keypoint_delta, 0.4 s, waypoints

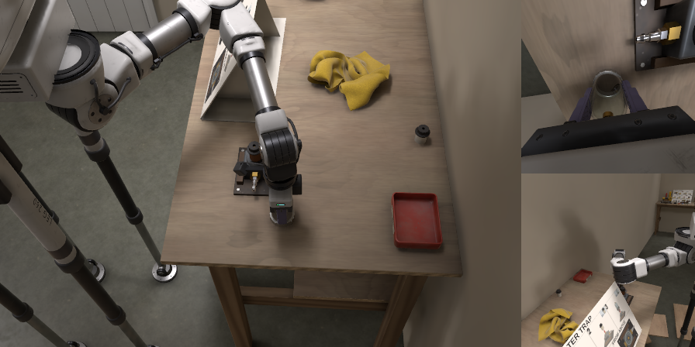R -20 1042 624, 0 100 0, 1 0 100, 51. Base. Camera 1880, -5 82 57, 100 7 0

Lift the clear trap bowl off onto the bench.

R501501501498499481499501515 B500500500
